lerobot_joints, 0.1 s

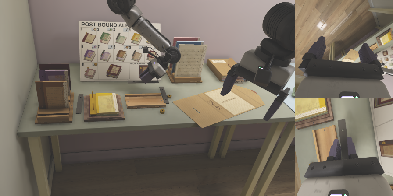R joints -6 36 -97 90 -28 -98 -19, 12 -284 84, 41 -57 -71, -81 -58 0, 21. L joints 39 39 -52 110 55 -92 -139, 472 183 389, 9 -14 -99, -24 -96 12, 94. Torso joints 759. Base. Camera 1021 177 693, -77 -33 -54, -45 89 9
{"right_j1.pos": -5.8, "right_j2.pos": 35.7, "right_j3.pos": -97.2, "right_j4.pos": 89.7, "right_j5.pos": -27.9, "right_j6.pos": -97.6, "right_j7.pos": -18.6, "right_grip.pos": 22, "left_j1.pos": 39.0, "left_j2.pos": 39.4, "left_j3.pos": -52.3, "left_j4.pos": 110.1, "left_j5.pos": 55.4, "left_j6.pos": -91.9, "left_j7.pos": -139.2, "left_grip.pos": 100, "t1.pos": 758.7, "forward.pos": 0.0, "left.pos": 0.0, "turn_left.pos": 0.0}

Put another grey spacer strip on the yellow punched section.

{"right_j1.pos": -2.2, "right_j2.pos": 39.1, "right_j3.pos": -100.8, "right_j4.pos": 91.6, "right_j5.pos": -31.7, "right_j6.pos": -94.3, "right_j7.pos": -24.0, "right_grip.pos": 18, "left_j1.pos": 39.1, "left_j2.pos": 39.4, "left_j3.pos": -52.3, "left_j4.pos": 110.1, "left_j5.pos": 55.4, "left_j6.pos": -92.0, "left_j7.pos": -139.2, "left_grip.pos": 100, "t1.pos": 758.7, "forward.pos": 0.0, "left.pos": 0.0, "turn_left.pos": 0.0}
